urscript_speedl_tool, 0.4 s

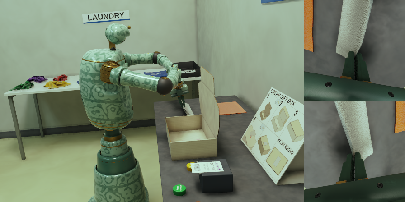R 152 551 1786, 20 98 0, 98 -20 1, 4. L 149 551 1965, 20 98 0, -98 20 -2, 4. Base. Camera 638, -2 27 96, 100 8 0

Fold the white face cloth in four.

speedl(in_tool([0.001, -0.070, 0.042, -0.25, 0.00, 0.00]), a=5) # right
rq_move(255) # right
speedl(in_tool([-0.001, 0.070, 0.044, 0.25, 0.01, 0.00]), a=5) # left
rq_move(255) # left
set_base([0.000, 0.000, 0.000])
